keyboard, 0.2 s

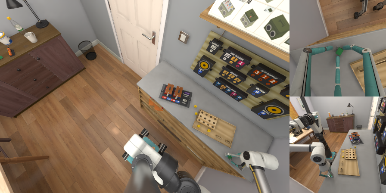R 673 1026 -77, 0 100 -4, -4 4 100, 40, tips 0 -26 200, 23 14 199, -22 13 199. Base. Camera 1043, -1 91 41, 100 1 0

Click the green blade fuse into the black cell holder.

> r4 k8
